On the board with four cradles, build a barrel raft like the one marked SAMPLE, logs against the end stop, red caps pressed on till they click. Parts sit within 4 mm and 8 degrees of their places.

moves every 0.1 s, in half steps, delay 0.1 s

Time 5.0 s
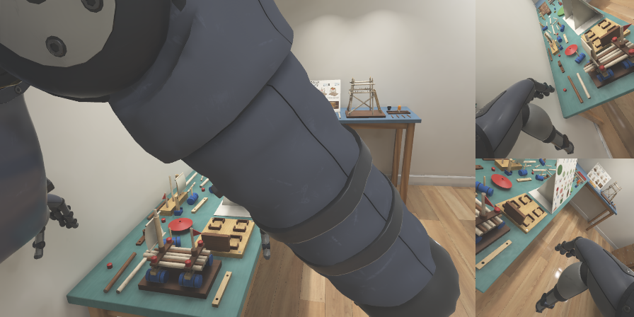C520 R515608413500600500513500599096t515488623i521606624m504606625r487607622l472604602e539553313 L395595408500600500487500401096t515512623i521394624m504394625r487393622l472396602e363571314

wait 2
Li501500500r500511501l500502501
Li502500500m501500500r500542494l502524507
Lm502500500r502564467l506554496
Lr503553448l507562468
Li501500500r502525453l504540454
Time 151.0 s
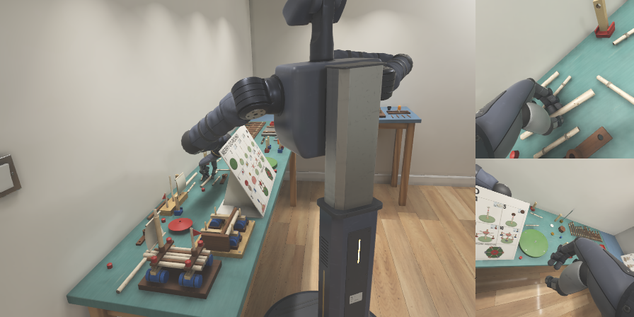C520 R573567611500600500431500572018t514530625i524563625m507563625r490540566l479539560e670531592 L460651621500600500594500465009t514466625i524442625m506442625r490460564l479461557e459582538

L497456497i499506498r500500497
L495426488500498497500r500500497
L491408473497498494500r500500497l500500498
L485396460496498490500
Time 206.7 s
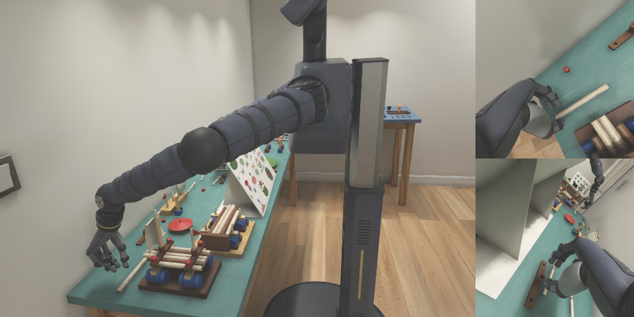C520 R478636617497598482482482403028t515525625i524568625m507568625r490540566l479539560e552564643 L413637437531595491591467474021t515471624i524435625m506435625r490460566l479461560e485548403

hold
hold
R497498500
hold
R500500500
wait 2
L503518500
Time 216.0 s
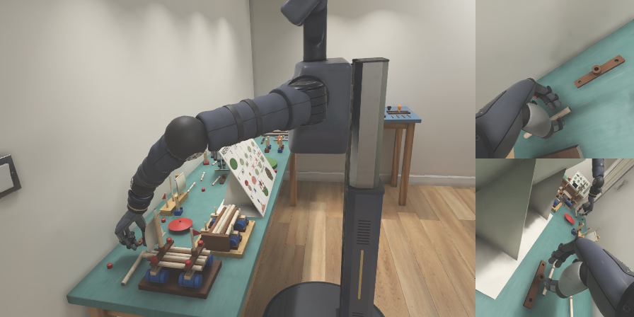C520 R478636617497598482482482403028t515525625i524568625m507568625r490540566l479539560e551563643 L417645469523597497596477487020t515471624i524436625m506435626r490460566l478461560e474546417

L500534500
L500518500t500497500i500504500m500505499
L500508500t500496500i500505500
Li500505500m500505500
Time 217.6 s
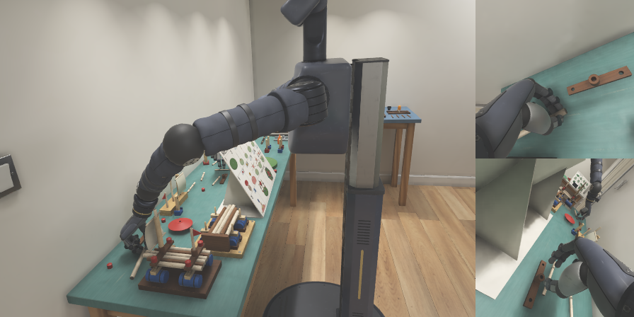C520 R478636617497598482482482403028t515525625i524568625m507568625r490540566l479539560e551563643 L417650476523597503597477509006t515465624i524444625m507443625r490459560l479460554e471551425

L498500518500480500500r500499499
L498502518500482500500t501497499i500501500r500499500
L498502515499484499500m500501500r500500501l500500501
L499502514500484500500t501499500i500500499
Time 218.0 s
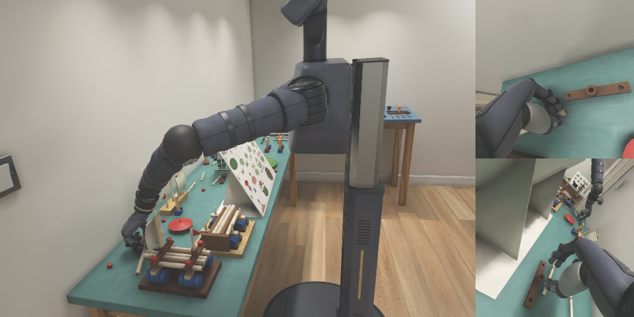C520 R478636617497598482482482403028t515525625i524568625m507568625r490540566l479539560e551563643 L416650480523597505595477523006t515465624i524444626m507443625r490459560l479460554e470552429

L500502508t500499500i500500499r500501500
Lt500501500i500499500m500499500r500500499l500500499
Lt500501500i500498501m500497500
Lt501503500i500496501m500496500
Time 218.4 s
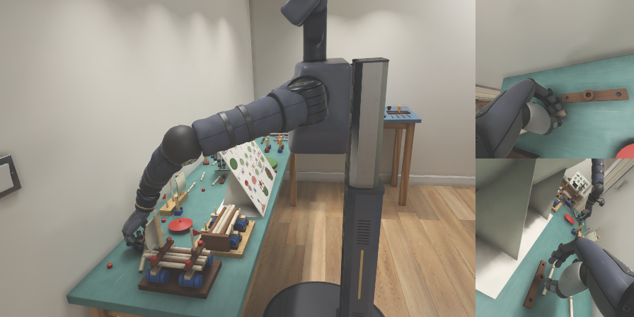C520 R478636617497598482482482403028t515525625i524568625m507568625r490540566l479539560e551563643 L416650481522597507594477527009t514467624i524443625m507441625r491459559l478460554e469553430

Lt501504500i500495500m500495500
Lt501504500i500494500r500500502l500500502
Lt500502500i500494500l500500503
Li500494500l500500503
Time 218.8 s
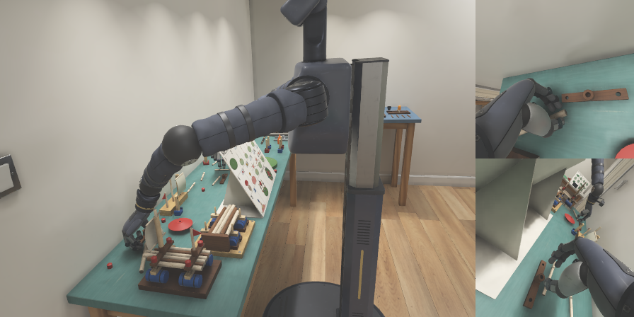C520 R478636617497598482482482403028t515525625i524568625m507568625r490540566l479539560e551563643 L416651481522597507594477526018t515471625i523439625m507437625r491459561l478460555e469553430

Lr500500502l500500503
hold
Li501497501r499500502
Lr499500502l501500501
hold
Lr500500502
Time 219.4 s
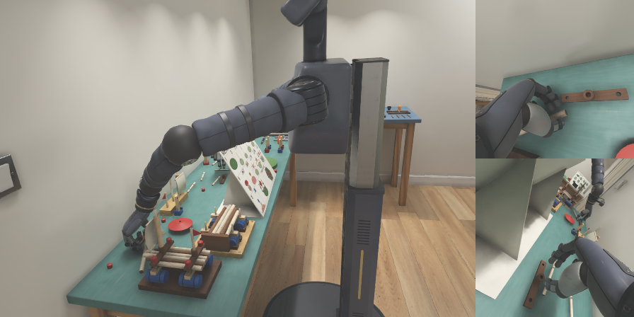C520 R478636617497598482482482403028t515525625i524568625m507568625r490540566l479539560e551563643 L416650481522597507594477526019t515471625i524435625m507437625r490459564l479460559e469553430

L500498500t500504500i500494500m500495500l500501501
L503478494497500503500t500512500i500484500m500487500
L509456486497500508500t500512500i500482500r500501501
L519454470495500515500i500492500e515468454
L528466453493500522500i500501500r500500501e520472450
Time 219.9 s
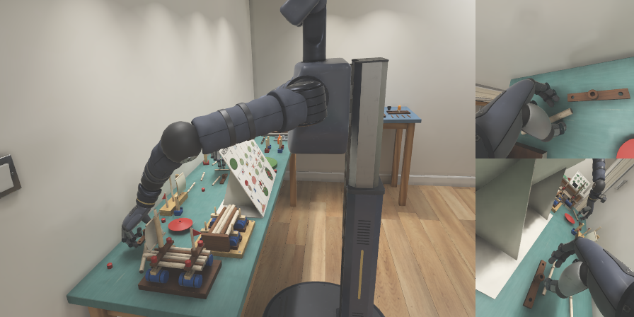C520 R478636617497598482482482403028t515525625i524568625m507568625r490540566l479539560e551563643 L418643477515599504595484527045t515482625i524419625m507424625r490460566l478461560e471548424

L531476451493500525500
L526482460495500521500
L515490478497500511500
hold
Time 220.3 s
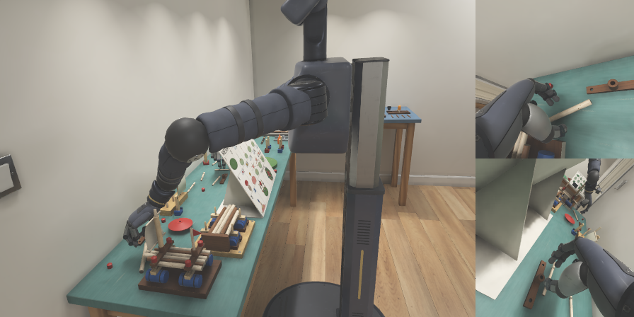C520 R478636617497598482482482403028t515525625i524568625m507568625r490540566l479539560e551562643 L422639469500600500596500527045t515483625i524423625m507424625r490460566l478461560e476546415

hold
L500502500500500500500
hold
hold
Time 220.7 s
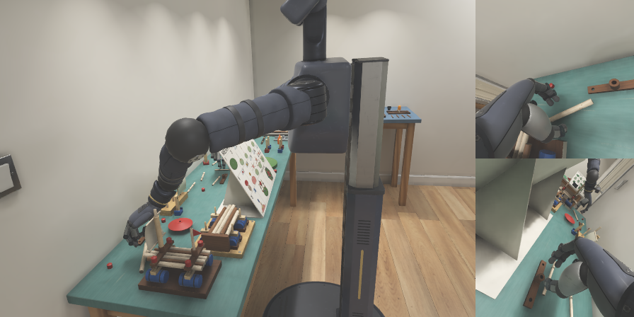C520 R478636617497598482482482403028t515525625i524568625m507568625r490540566l479539560e551562643 L422639469500600500596500527045t515483625i524423625m507424625r490460566l478461560e476546415

L500500500500504500500
L499500501500508500500
L497498500500512500500
L499498499500512500500
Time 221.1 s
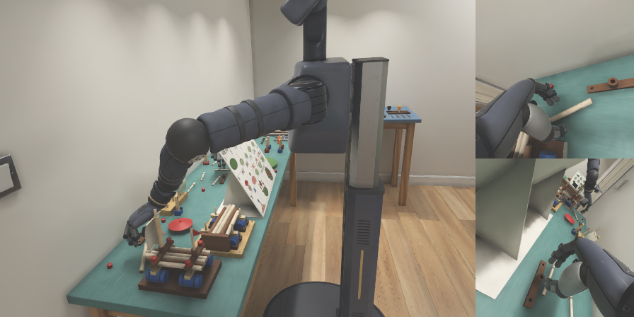C520 R478636617497598482482482403028t515525625i524568625m507568625r490540566l479539560e551562643 L422639469500600500598500522045t515483625i524423625m507424625r490460566l478461560e476545414

L500500500500510500500
L500504500500510500500
L500520500
L500540500
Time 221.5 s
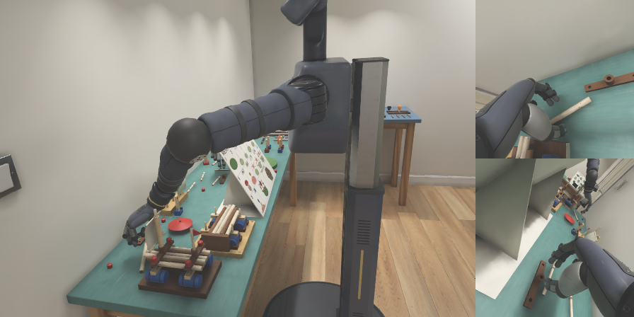C520 R478636617497598482482482403028t515525625i524568625m507568625r490540566l479539560e551562643 L422641469500600500599500515045t515483625i524423625m507424625r490460566l478461560e477546413

L500548500e492524518
L500546500e492522518
L500532500
L500520500
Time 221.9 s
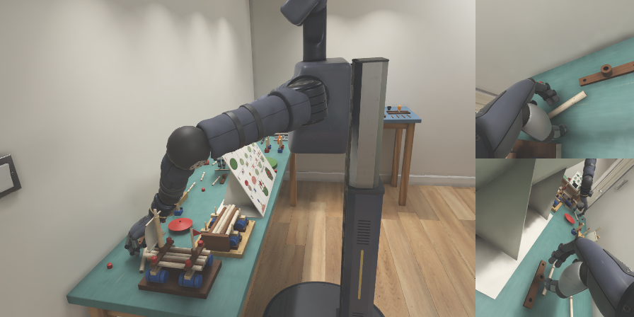C520 R478636617497598482482482403028t515525625i524568625m507568625r490540566l479539560e551563643 L422650469500600500599500516045t515483625i524423625m507424625r490460566l478461560e475551417

L500508500
hold
Lt500495500i500504500m500504500
Lt500494500i500505500m500505500
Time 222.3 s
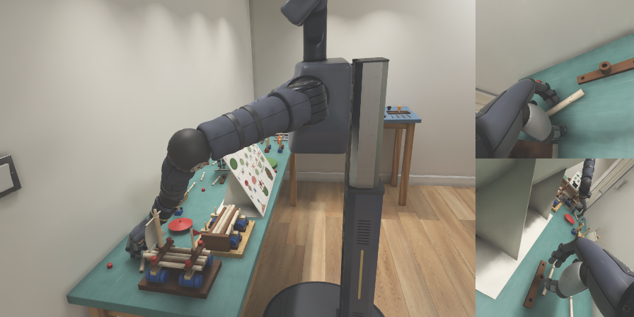C520 R478636617497598482482482403028t515525625i524568625m507568625r490540566l479539560e551563643 L422651469500600500599500516044t515483625i524424625m507424625r490460566l478461560e475552417

Li500505500
L499504499t501494500i500505500m500505500
Lt501495500i500505500m500505500
Lt501494500i500505500m500505500
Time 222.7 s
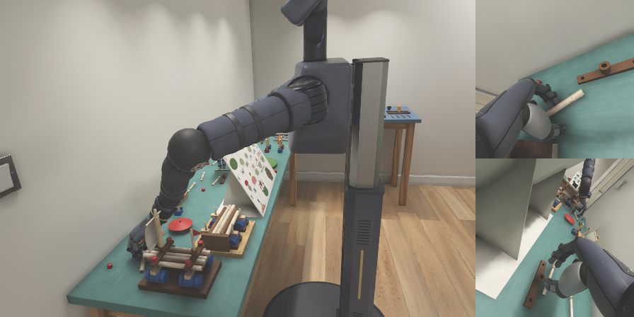C520 R478636617497598482482482403028t515525625i524568625m507568625r490540566l479539560e551563643 L422651469500600500599500516033t514479625i524430625m507431625r490460566l478461560e475552417

Lt501494499i500505500m500505500
Lt500493499i500505500m500505500
Lt500493499i500505500m500505500
Lt500495500i500505500m500505500
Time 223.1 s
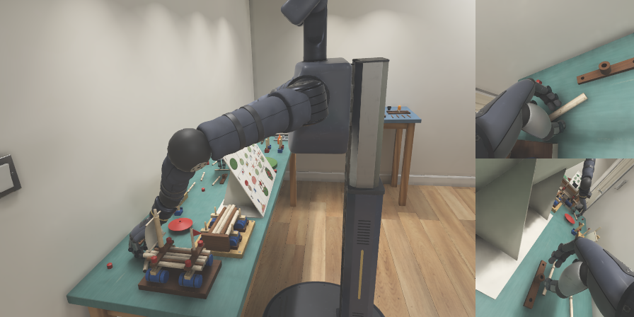C520 R478636617497598482482482403028t515525625i524568625m507568625r490540566l479539560e551563643 L422651469500600500599500516022t515473624i524436626m507437625r490460566l478461560e475552417

Lt500496500i500506500m500505500
Lt500496500i500506500m500505500
Lt500495500i500506500m500505500
Lt500495500i500507500m500505500
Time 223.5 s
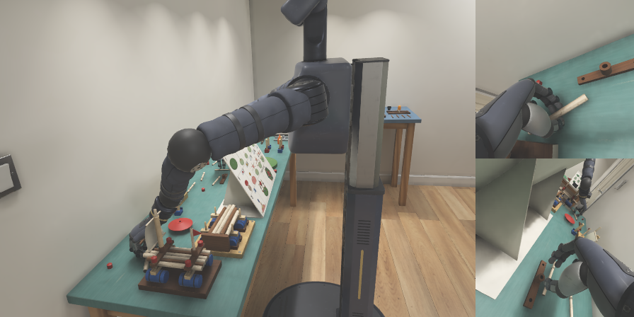C520 R478636617497598482482482403028t515525625i524568625m507568625r490540566l479539560e551563643 L422651469500600500599500516012t515469624i524441626m507443625r490460566l478461560e475552417

Lt501500500i500507499m500501500
Lt500498499i499503499m500502499
Lt501493498i499503498m499503498r500500499l501500499
Lt501487497i498504498m499505498r500500497l501500497
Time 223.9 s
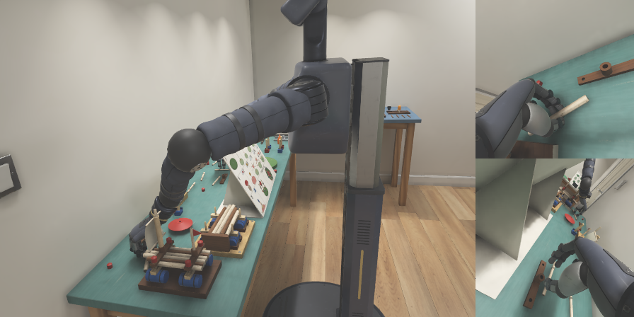C520 R478636617497598482482482403028t515525625i524568625m507568625r490540566l479539560e551563643 L422651469500600500599500516010t515469624i524444626m507444625r490460566l478461560e475552417

Lt501486496i499506498m499505498
Lr500500497
Lr500500497l501499497
Lm500506498
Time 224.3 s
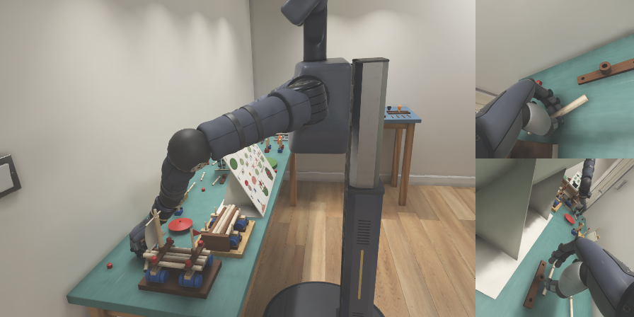C520 R478636617497598482482482403028t515525625i524568625m507568625r490540566l479539560e551563643 L422651469500600500599500516008t515467624i524444626m506444625r490460563l479461556e475552417

Li498506498r500500497
Lm500506497r500500497l500500498
hold
Lr500499497l500500498
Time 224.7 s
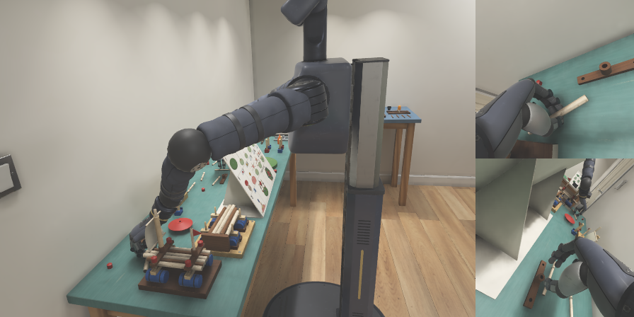C520 R478636617497598482482482403028t515525625i524568625m507568625r490540566l479539560e551563643 L422651469500600500599500516008t515467624i524444626m506444625r490460559l479460553e475552417

hold
L501500499
L501480499r500499499l500499499
L500454506500502497500
L498434534500504494500e491458505
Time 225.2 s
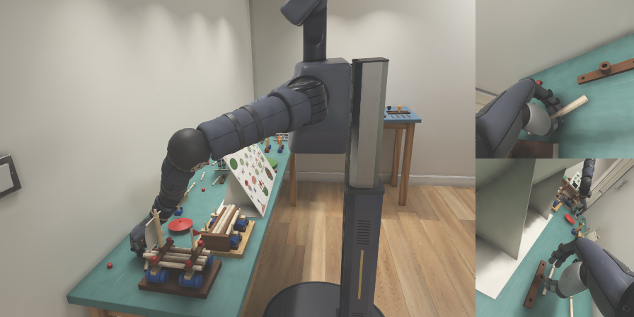C520 R478636617497598482482482403028t515525625i524568625m507568625r490540566l479539560e551563643 L422648469500600500599500515008t515467624i524444626m507444625r490459557l479460552e476549415

L498426564502506490500r499499499l500499499e480456526
L498428591502508485500e472462547
L496434606501508480500e465462566
L496438612501510480500e464468576
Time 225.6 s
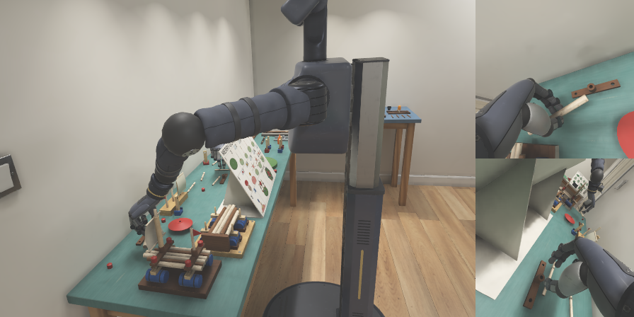C520 R478636617497598482482482403028t515525625i524568625m507568625r490540566l479539560e551563643 L422633484509600501599491510008t515467624i524444626m507444625r490458556l478458551e470540425

Re500500500 L498438615501510480500e470474581
L503442616501510477500e474480588
L511450614500512473500e480488591
L531466609499514466500e485500591
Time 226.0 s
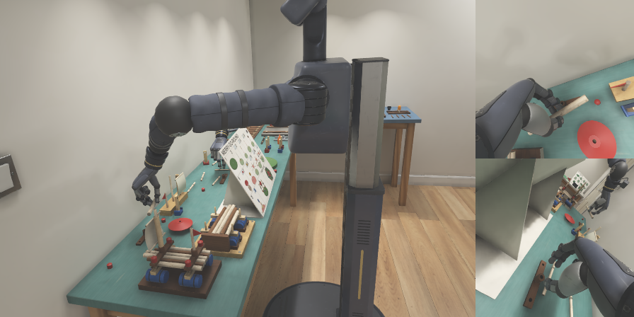C520 R478636617497598482482482403028t515525625i524568625m507568625r490540566l479539560e551562643 L423620510526597500597474503008t515467624i524444626m507444625r490458556l478458551e464536444

L555484593499516460500e490514582
L580498538498516459500e496514528
L599508475496516460500e501510472
L601514433497514467500e505508437
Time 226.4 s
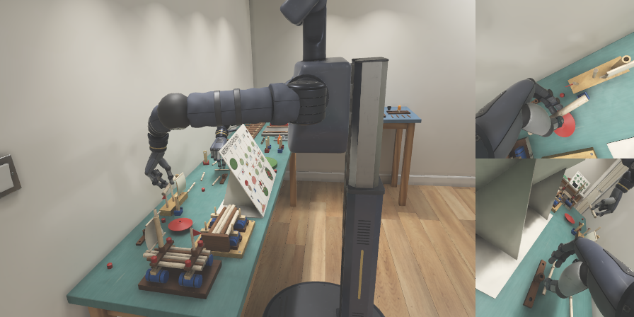C520 R478636618497598482482482403028t515525625i524568625m507568625r490540566l479539560e551562643 L438616524553585493584447493008t515467624i524444626m507444625r490458556l478458551e464538451

L595518414497512473500e511508420
L591522410496510474500e515506419
L589524411496510474500
L582526415495510480500
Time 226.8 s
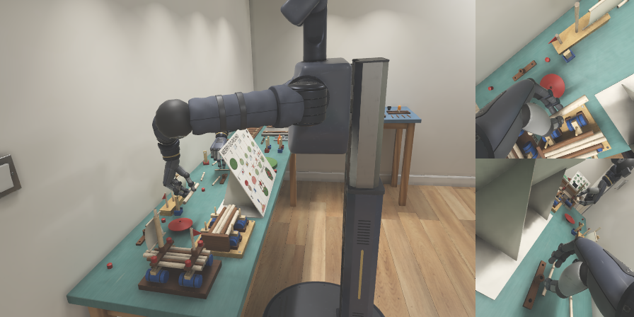C520 R478636617497598482482482403028t515525625i524568625m507568625r490540566l479539560e551563643 L460620506568572486571430487008t515467624i524444626m507444625r490458556l478458551e467540434

L572530424495508483500
L551534446496506487500
L530534468498502491500
L514522485
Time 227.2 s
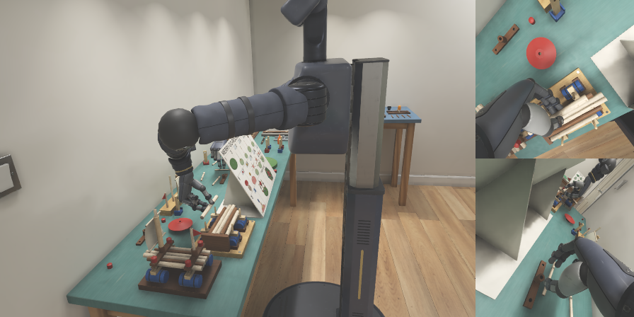C520 R478636617497598482482482403028t515525625i524568625m507568625r490540566l479539560e552563643 L473626492575563480561423485008t515467624i524444626m507444625r490458556l478458551e470544425

L504506496499502499500
hold
L500500500500500500500
hold
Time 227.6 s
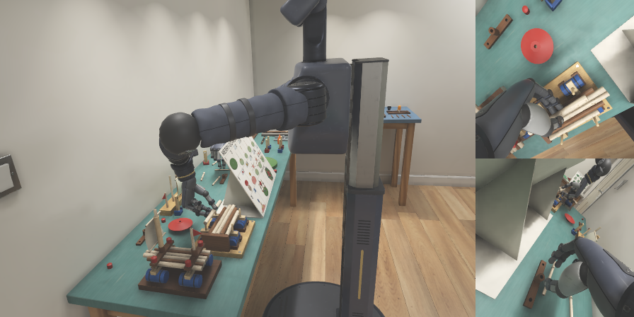C520 R478636617497598482482482403028t515525625i524568625m507568625r490540566l479539560e552563643 L474628490576562479560422485008t515467624i524444626m507444625r490458556l478458551e470544425

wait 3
L500500500
hold
hold
L497510500
L496522501500498500500
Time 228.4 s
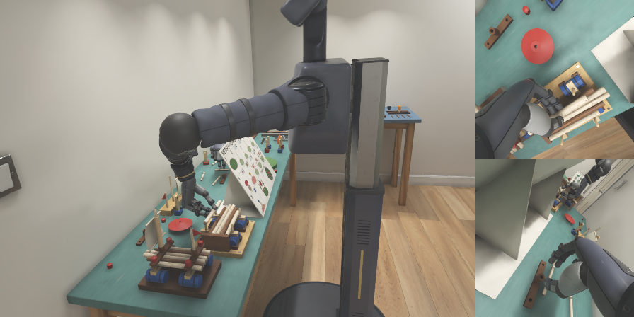C520 R478636617497598482482482403028t515525625i524568625m507568625r490540566l479539560e552563643 L474628491576562479560422485008t515467624i524444626m507444625r490458556l478458551e470545425

L497534500e497512511
L500538500
L499530499
L496516498t501491498i499505498m499505498
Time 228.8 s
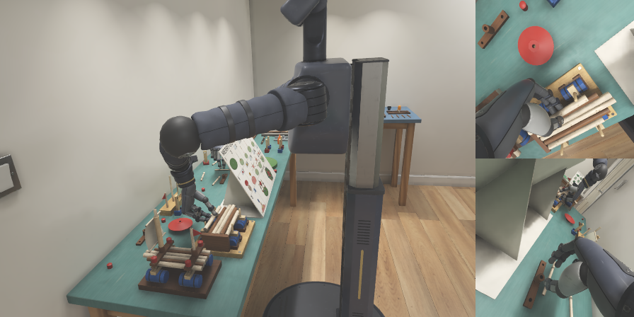C520 R478636617497598482482482403028t515525625i524568625m507568625r490540566l479539560e551563643 L474636491576562480560421486008t515467624i524444626m507444625r490458556l478458551e470548427

L497506500t500497499i500502499m500502499
Lt500501500i500499500m500499500
Lt500502500i500497500m500498500
Lt500503500i500496500m500496500
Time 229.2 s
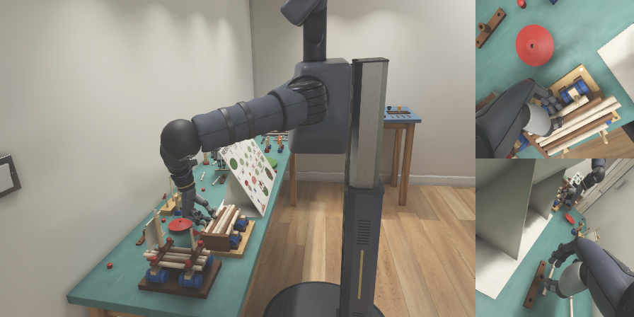C520 R478636617497598482482482403028t515525625i524568625m507568625r490540566l479539560e551563643 L473637491576562480560422486010t514469624i524443626m507443626r490458556l478458551e470549428

Lt500503500i500496500m500496500
Lt500502500i500494500m500495500r500501502l500501501
Lt501499500m500496500r500500504l500501504
Li500497500r500501503l500501503
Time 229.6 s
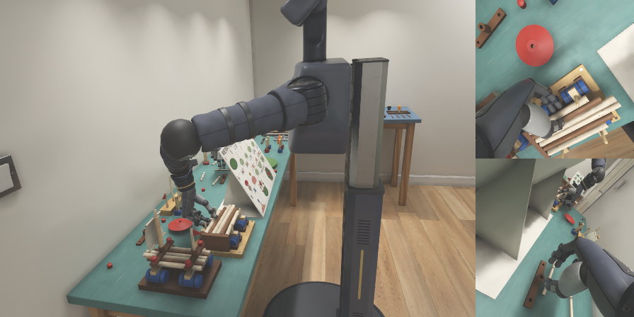C520 R478636617497598482482482403028t515525625i524568625m507568625r490540566l479539560e551563643 L473637491576562480560422486018t514472624i524438626m506438625r490458557l478459551e470549428

Lr500501506l501501505
Lr500501505
Li500501500l500500503
Lr500500502l500500502
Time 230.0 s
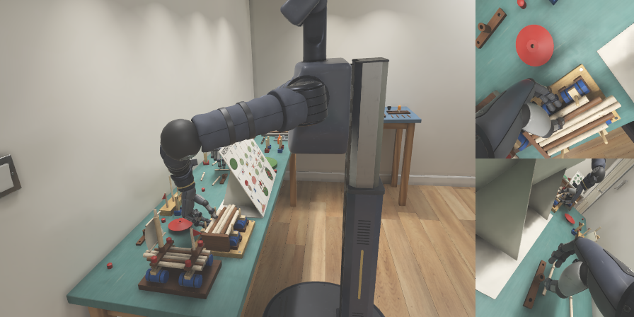C520 R478636617497598482482482403028t515525625i524568625m507568625r490540566l479539560e551563643 L473637491576562480560422486019t515470624i524436626m506436625r490459563l478460557e470549428

R500502500 L496498501r500500502l500500502
R499514499 L480484505
R494530497 L457474509501500504500t500504500i500496500m500496500
R496546498 L429478513505500520500t500505500i500495500m500495500l501501501
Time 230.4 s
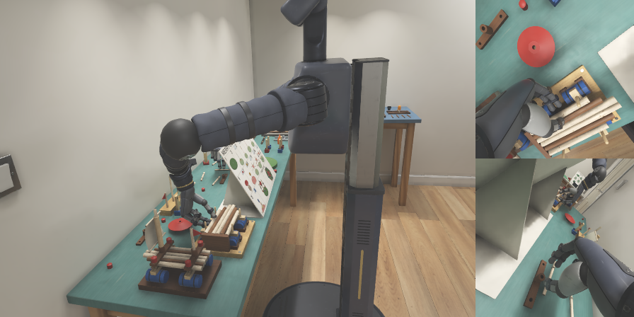C520 R478637617497598482482482403028t515525625i524568625m507568625r490540566l479539560e551563643 L471636491576562480561422486018t515470624i524437626m506436625r490459565l478460559e469548428

R500556500t500506500i500496500m500496500 L406488515509500537500t500504500e497478503
R500542500t500507500i500495500m500495500 L393498513512498549500e499478499
R500522500 L389502511514498555500
R500508500t500506500i500495500m500495500 L387504513514498555500
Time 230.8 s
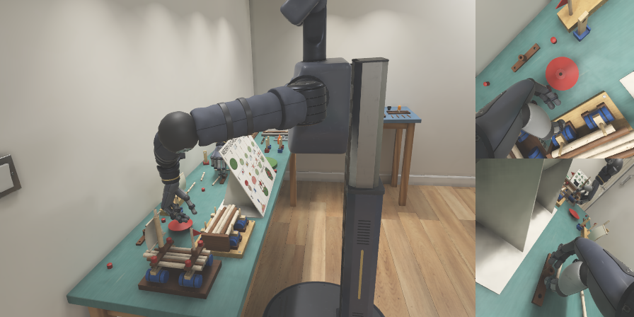C520 R477648617497598482482481403019t515530625i524564625m507564625r490540566l479539560e548569639 L448634495554583486581444481027t515474624i524432626m506432625r490459566l479461560e469544429

Rt500505500i500495500m500495500 L387504513514498555500
Rt500505500i500495500m500495500 L393506513514498555500
Rt500500499i499500500m500495500 L402508511513500550500e500518506
Rt500505498i499498499m500499499 L423506510509500540500e500518508
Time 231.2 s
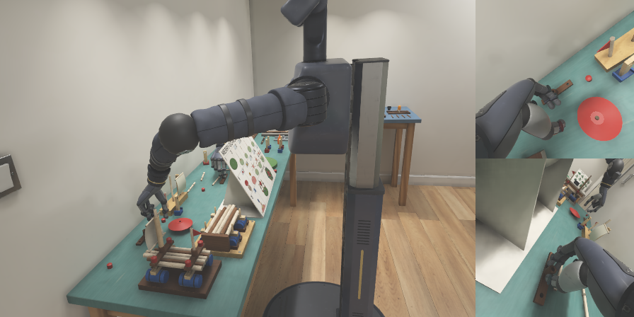C520 R477648617497598482482482403012t515534625i525561626m507560626r490540566l479539560e547569639 L422635498517598496596482478027t515474624i524432626m506431625r490459566l479461560e469547429

Rt500509497i499496498m500498498r500500497l500500498 L450504507507500529500e500516506
Rt500507498i500497499m500500499 L476504503e500510503
Rr500500497l500500497 L493502501e501508499
Rt500504499r500500497 Le501504499
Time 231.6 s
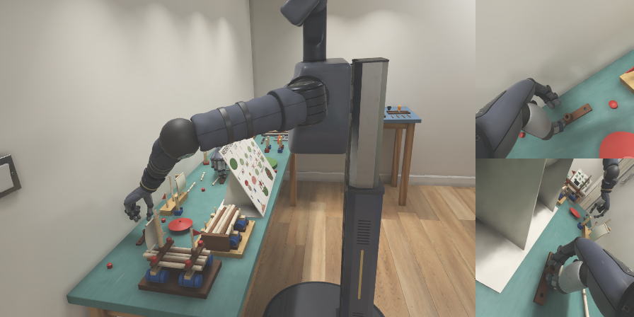C520 R477648617497598482482482403011t515535624i524561625m507560625r490540564l479539558e547569639 L412636499501600500598499478027t515474624i524432626m506431625r490459566l479461560e469549430

Ri499496499m499498499r500501498l500501498
R500496500r500501498l500501498
R500476500
R500450500500502500500 L500500500
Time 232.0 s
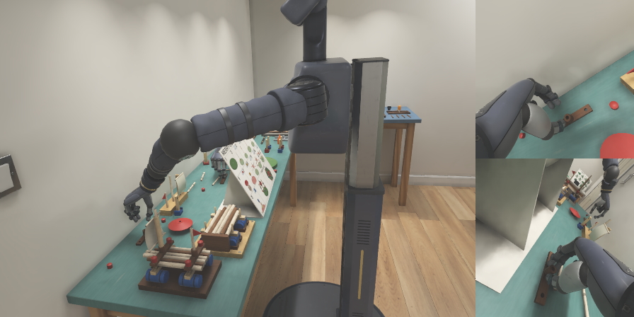C520 R477648617497598482482482403011t515534624i524561625m506560625r490541561l478540555e548568640 L412636499501600500598499478027t515474624i524432626m506431625r490459566l479461560e469549430

R500422500501506501500
R501402499500508500500e535448527
R503386500500514500500e538442527
R501378501500518500500t502505499e543444523
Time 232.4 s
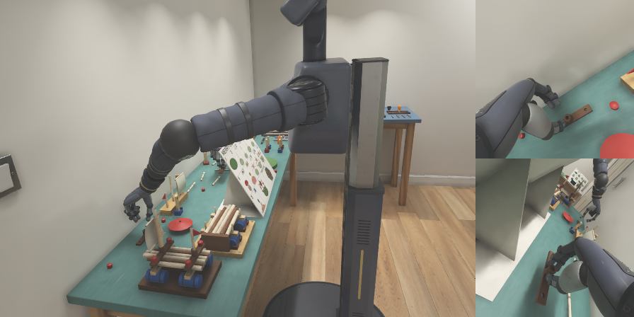C520 R477629617496598483477482404011t515534624i524561625m506560625r490541561l478540555e556558645 L412636499501600500598499478027t515474624i524432626m506431625r490459566l479461560e469549430

R500374500499518499500r500501499
R501372499499520499500t502506499i499496499l500500499
R500372494500520500500
R498374489500522500500t501507498r500500499
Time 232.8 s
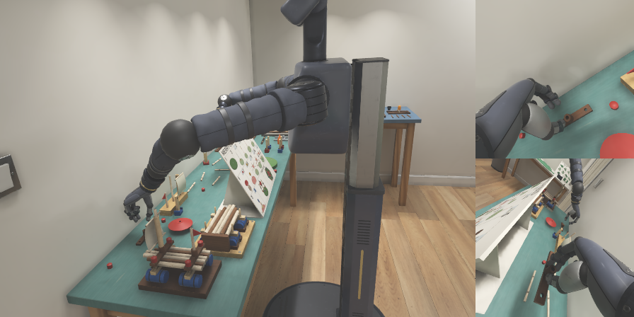C520 R477601617493598484463483409011t515535625i524561626m506560625r490542560l478540554e565548649 L412636499501600500598499478027t515474624i524432626m506431625r490459566l479461560e469549430

R495382467499526499500i499495499r500500499l500501499
R490392444497530500500
R486414419500532500500r500501499e503472503
R484438396500534500500e486478499
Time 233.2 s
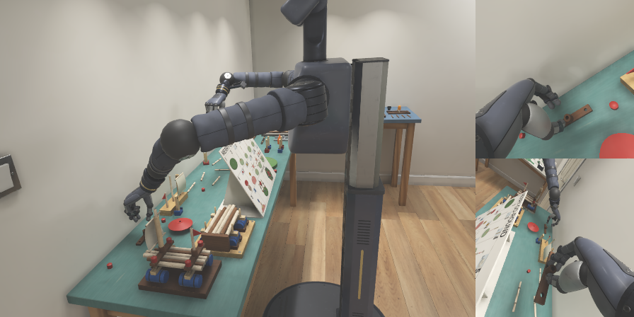C520 R476576608490598485445482418011t515535624i524562626m506560625r490542559l478541553e568541649 L412636499501600500598499478027t515474624i524432626m506431625r490459566l479461560e469549430

R482464382499536501500
R479484376497536500500
R482496373497534500500
R490500372499532501500
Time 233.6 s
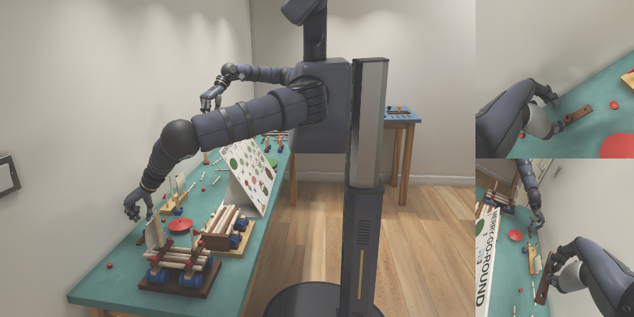C520 R472569582487598488426482435011t515535624i524562626m506560625r490542558l478541553e557540648 L412636499501600500598499478027t515474624i524432626m506431625r490459566l479461560e469549430

R497500371500532500500e399488472
R504498373500534500500e382486456
R512498373499534501500e374488441
R519498372499534501500e363482414
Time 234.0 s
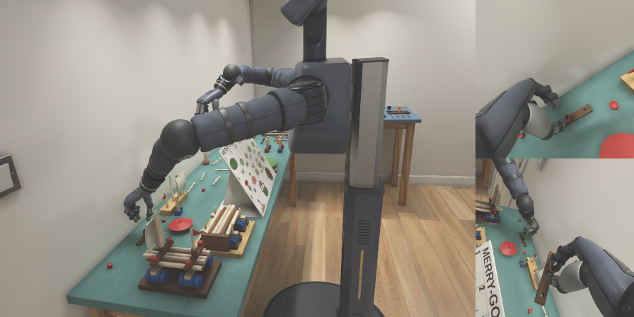C520 R472569553485599492412483455011t515535624i524562626m506560625r490542558l478541553e532537638 L412636499501600500598499478027t515474624i524432626m506431625r490459566l479461560e469549430

R526498374499534501500e361476391
R533502376499534501500
R537508377497534500500
R540520380499534499500e404466325
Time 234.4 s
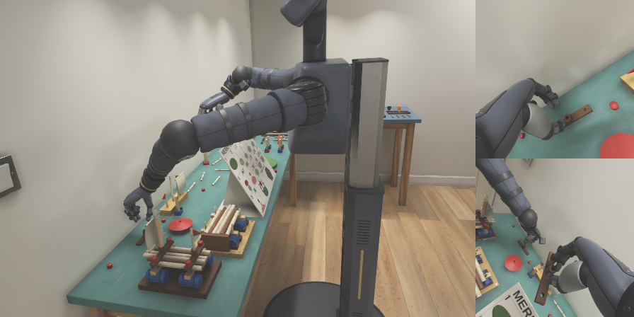C520 R478569526482598495404482479011t515535624i524562626m506560625r490542558l478541553e503533610 L412636499501600500598499478027t515474624i524432626m506431625r490459566l479461560e469549430

R538544390500536500500e430458321
R533572405501536501500e452494333
R523596430500532500500t500505499i499494498e471544367
R516612456499528501500e488602409 Le499498501
